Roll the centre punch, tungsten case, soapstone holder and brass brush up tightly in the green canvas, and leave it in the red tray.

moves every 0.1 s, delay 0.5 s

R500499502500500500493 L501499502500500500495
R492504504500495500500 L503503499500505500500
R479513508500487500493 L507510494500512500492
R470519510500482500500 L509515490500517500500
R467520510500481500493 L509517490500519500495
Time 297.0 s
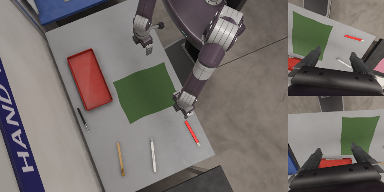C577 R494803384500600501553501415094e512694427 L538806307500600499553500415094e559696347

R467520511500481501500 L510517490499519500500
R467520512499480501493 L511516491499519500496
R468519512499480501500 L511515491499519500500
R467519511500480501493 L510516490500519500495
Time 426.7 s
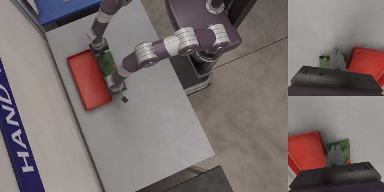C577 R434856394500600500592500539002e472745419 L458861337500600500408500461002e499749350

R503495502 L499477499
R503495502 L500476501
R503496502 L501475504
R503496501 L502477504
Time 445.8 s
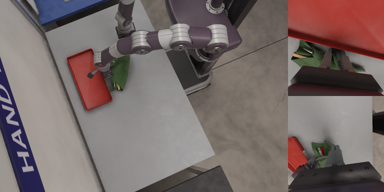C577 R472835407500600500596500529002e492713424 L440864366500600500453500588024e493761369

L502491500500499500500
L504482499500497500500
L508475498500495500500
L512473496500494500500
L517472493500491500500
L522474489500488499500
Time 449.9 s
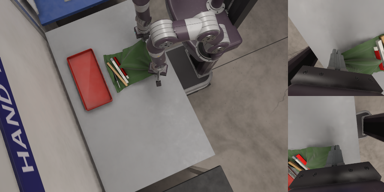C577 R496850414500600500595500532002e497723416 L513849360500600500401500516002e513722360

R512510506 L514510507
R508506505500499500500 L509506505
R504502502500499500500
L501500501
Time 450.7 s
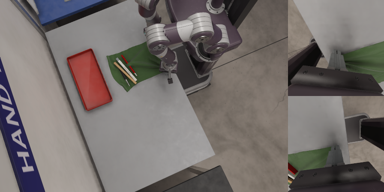C577 R507862420500600500592500538002e499736409 L527861366500600500401500512002e509736364

R500506501500500500516 L496504498
L497504499
R501501500
hold
R501497501
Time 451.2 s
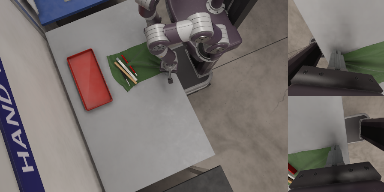C577 R507862420500600500592500539002e499736408 L527861367500600500401500512002e509737364

R499488501
R495478499500499500504 L500499500
R482476491500497500500
R469479482500496500504
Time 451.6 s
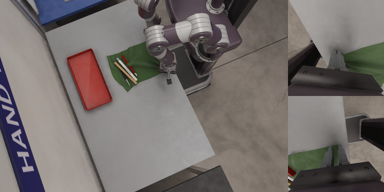C577 R507864420500600500592500539018e499738408 L525862366500600500401500512002e508738363

R461483477500495500500
R460485477500494500500
R462489477500494501500
R466494477500495501500
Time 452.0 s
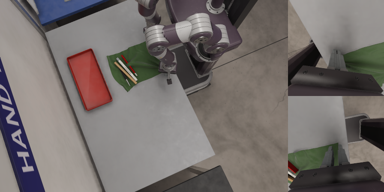C577 R506861420500600500592500539018e499733410 L526862366500600500401500512002e508738363

R469499476500496500500
R472503477500496500500
R473505479500496500500
R474505480500496501500
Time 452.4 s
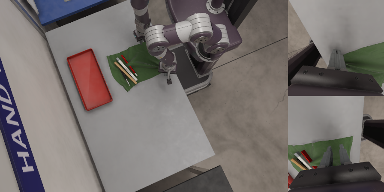C577 R491852411501600500589500546025e494725415 L525862366500600500401500512002e508738363

R474505479499496501500
R476505480499496501500
R485503487
R495501496
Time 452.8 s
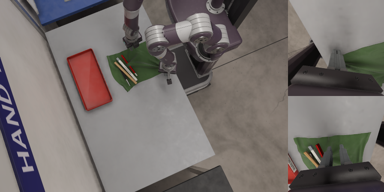C577 R478852401501600500586499552025e490727413 L525862366500600500401500512002e509738363

hold
hold
R499506499500500500495
R498513497500499500500
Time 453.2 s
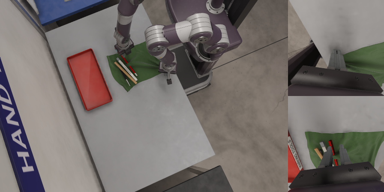C577 R467854392501600500582500557025e486732411 L525862366500600500401500512002e509738363

R498516498
R500515500
R501512501
R501508501
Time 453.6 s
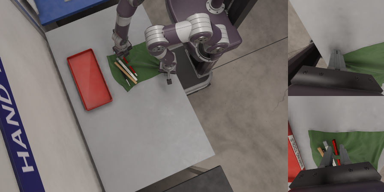C577 R466855391500600500582500557025e486733411 L525862366500600500401500512002e509738363

R501504500
R501502500
hold
hold
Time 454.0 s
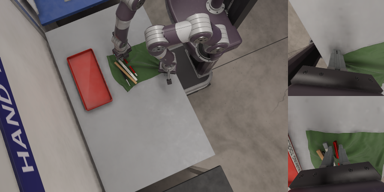C577 R465861390500600500581500558020e484739409 L525862366500600500401500512002e509738363

R500499501500500500480
hold
hold
hold
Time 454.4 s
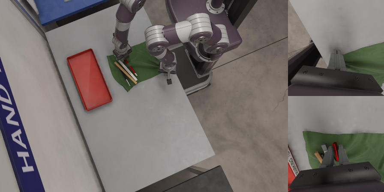C577 R465863390500600500581500558020e484741409 L525862366500600500401500512002e509738363

hold
hold
R499499504
R496499508
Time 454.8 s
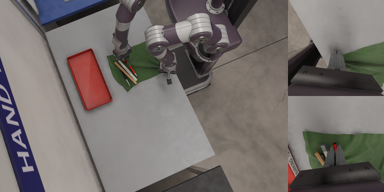C577 R465863390500600500581500558008e484741409 L525862366500600500401500512002e509738363

R494499510
R494499509
R494499509
R494499510
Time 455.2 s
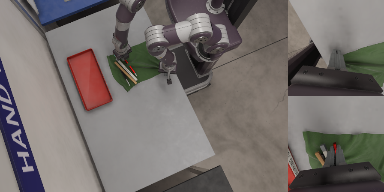C577 R465863390500600500581500558008e484742409 L525862366500600500401500512002e509738363

R494499510
R494499509
R494498509
R495498509
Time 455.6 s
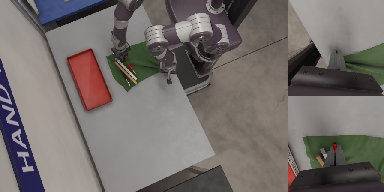C577 R463864393501600500581500558008e482741411 L525862366500600500401500512002e509738363

R496499506
hold
R500499501
hold
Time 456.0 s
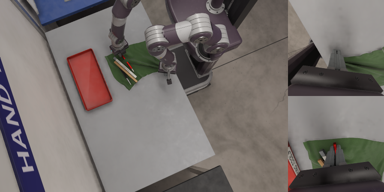C577 R460864397501600500581500558008e480741414 L525862366500600500401500512002e509738363

hold
hold
hold
hold
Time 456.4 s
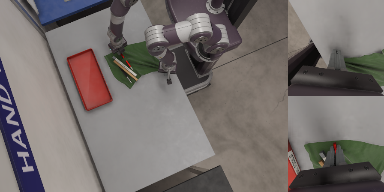C577 R459863399501600500581499558008e478741415 L525862366500600500401500512002e509738363

R500499500
hold
hold
hold
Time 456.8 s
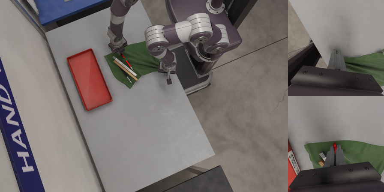C577 R459863400501600500581500558008e478741415 L525862366500600500401500512002e509738363

hold
hold
hold
L501499501500500500516
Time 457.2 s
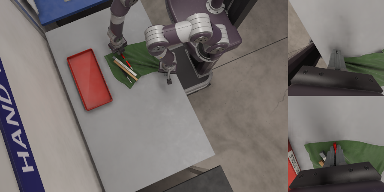C577 R459863399501600500581500558008e478741415 L525862366500600500401500512002e509738363

hold
hold
hold
L500495500
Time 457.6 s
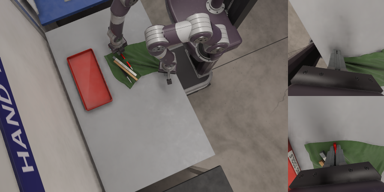C577 R459863399500600500581500558008e478741415 L525862366500600500401500512002e509738363

L498484499500499500500
L492477498500495500495
L483480498500488500500
L475486498500482500497
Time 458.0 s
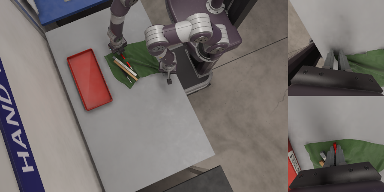C577 R459863399500600500581500558008e478741415 L525862366500600500401500512018e509738363

L471489498499480500500
L470490498499481500500
L470492499500481500500
L470496499500480500496
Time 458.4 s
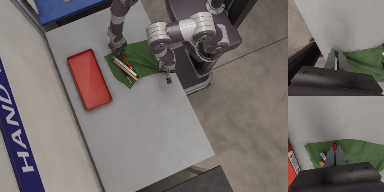C577 R459863399500600500581500558008e478741415 L524857366500600500400500510013e510732363

L468502498500480501500
L465506498500481501495
L464509498500481500500
L469508499500483500500
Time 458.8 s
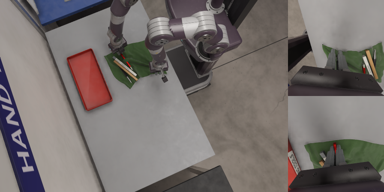C577 R459863399500600500581500558008e478741415 L511852364500600500402500480010e511725364

L483505499
hold
hold
hold
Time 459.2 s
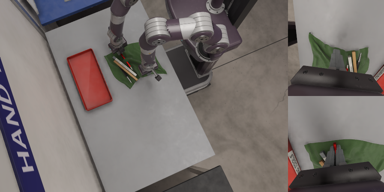C577 R459863399500600500581500558008e478741415 L497853363500600500412500453000e508726365

L494507505
L488514508
L491516507
L498513503
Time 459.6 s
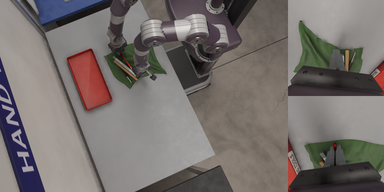C577 R458863399500600500581500558008e478741415 L491855363500600500418500443000e505730365

L502509501
L501506500
L501504500
L501503500
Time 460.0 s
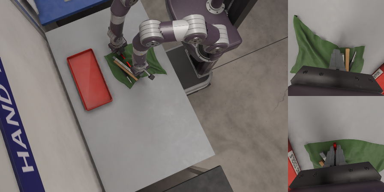C577 R459863399500600500581500558008e478741415 L488859365500600500418500443000e503733366

L501503500
L501503501
L501502501
L501503500
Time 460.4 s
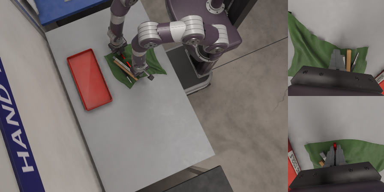C577 R459863399500600500581500558008e478741415 L487863365500600500418500443000e501737366

L501503500500499500500
hold
hold
hold
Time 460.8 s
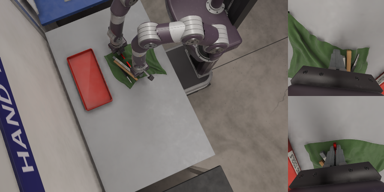C577 R459863399500600500581500558008e478741415 L487864365500600500418500443000e501738366

R499499502
R498499504
R497499504
R497499504
R497499505
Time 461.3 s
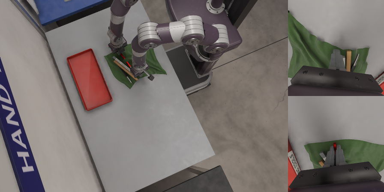C577 R459863400500600500581500558008e478741415 L487864365500600500418500443000e501739366

R498499505
R497499505
R497499505
R497499505
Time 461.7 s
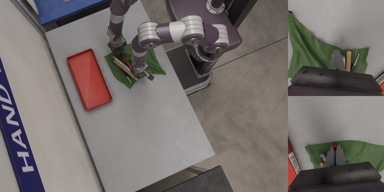C577 R458863401500600500581500558008e478741416 L487864365500600500418500443000e501739366

R497499506
R497499506
R497499506
R497499505
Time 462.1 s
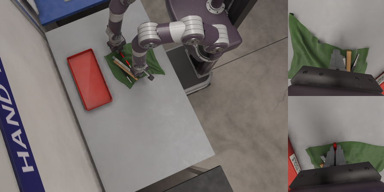C577 R457863402501600500581500558008e477741417 L487864365499600500418500443000e501739366

R497500505
R496500505
R496499506
R497499506
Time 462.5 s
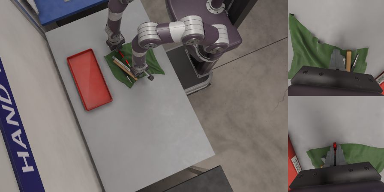C577 R455863404501600500581500558008e476741419 L487864365499600500418499443000e501739366

R497499505
hold
R499499502
hold
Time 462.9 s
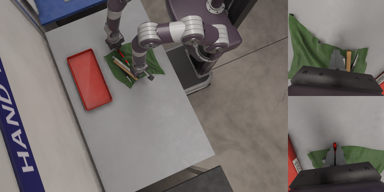C577 R454863406501600500581500558008e475741420 L487864365499600500418499443000e501739366

hold
hold
R497499505
R495499508
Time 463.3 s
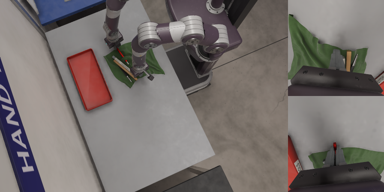C577 R453863407501600500581500558008e474741421 L487864365499600500418499443000e501739366

R493499510
R492499511
R493499511
R494499511
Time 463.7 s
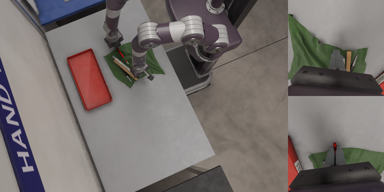C577 R453863407501600500581500558008e474741421 L487864365499600500418499443000e501739366

R494499510
R493499510
R494499510
R494499510
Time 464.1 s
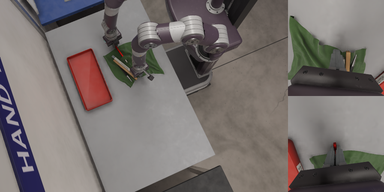C577 R450863411501600500581500558008e472741424 L487864365499600500418499443000e501739366

R494499510
R494499510
R494499510
R495499509
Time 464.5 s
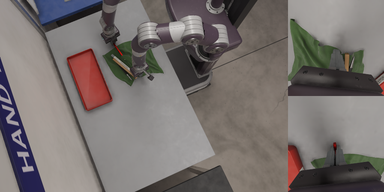C577 R448863415501600500581500558008e471741427 L487864365499600500418500443000e501739366

R497499505
hold
hold
hold
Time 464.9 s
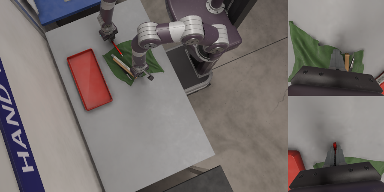C577 R445863418500600500581500558008e469741430 L487864365499600500418500443000e501739366

hold
hold
R501499499
hold
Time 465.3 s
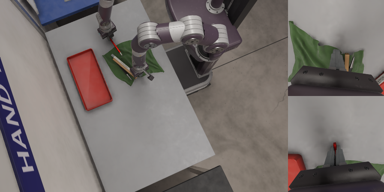C577 R443863421500600500581500558008e468742432 L487864365499600500418500443000e501739366

R501499499
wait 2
R499491508500503501500 L502491500
R498485516499507502500 L503480497500501500510
R499485523498511506500 L505472484500502500500
R500490526497513509500 L509472469500503500513
R500493528496515512500 L512474458500504500500
R500495528495515512500 L515478452500505499504
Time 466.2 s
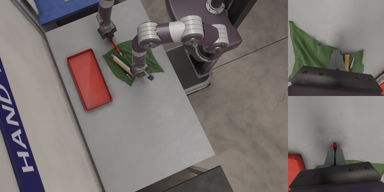C577 R443863421500600500582500558008e468742432 L487864365500600500418500443000e501739366

R500496528495515512500 L517484449500507499500
R500497528495515512500 L519489449500509500503
R501499524496512514500 L521493448499510500500
R502501519497509516500 L521495451499509500500
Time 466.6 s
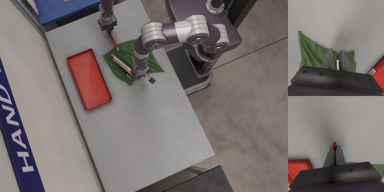C577 R442858431490599497589510544008e469735438 L490853357499600500416499445023e505730361

R502502515497506518500 L514497468499506500500
R503503513497505519500
R503504512497505520500
R504505511498504519500
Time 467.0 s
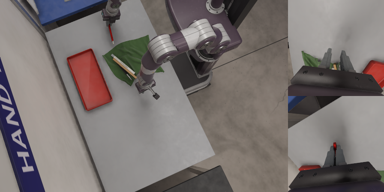C577 R442857442472596493593529522008e469733447 L497847336499600501411500455030e513723346

R503506507499502513500
R502507503
R501507500
R501504499500500500510
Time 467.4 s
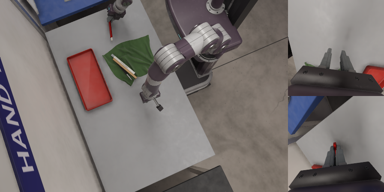C577 R442858447451587492586549513008e470738452 L501846325499600500408500461030e519723337

R501502500500500500506
hold
hold
R502498500
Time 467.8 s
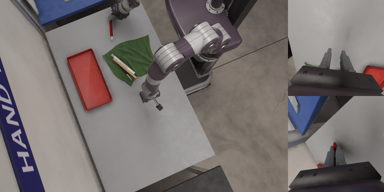C577 R443860450436576493576564509008e470748454 L501846325500600500408500461030e519723337

R505494500
R508491501500500499503
R509489501500500495500
R507489501501500490504
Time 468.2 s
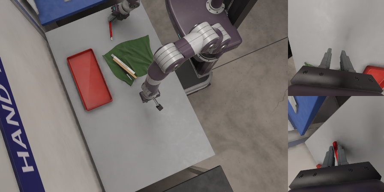C577 R443862450436576493576564509014e470749454 L501846325500600500408500461030e519723337

R505488501502500485500
R505489501502500483505
R505488500502500482500
R505488500502500481504
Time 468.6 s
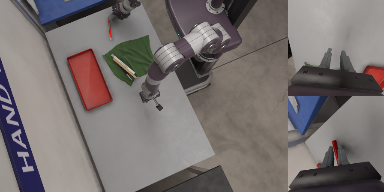C577 R445859451437577493577563509017e470747454 L501846325500600500408500461030e519723337

R505488501502500481500
R506488501502500482500
R504492501501500488500
hold
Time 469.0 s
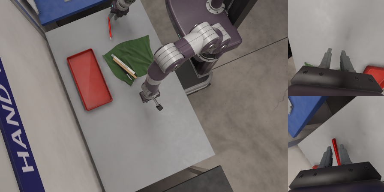C577 R447855451451587495587549510026e471736454 L501846325500600500408500461030e519723337

hold
hold
hold
hold
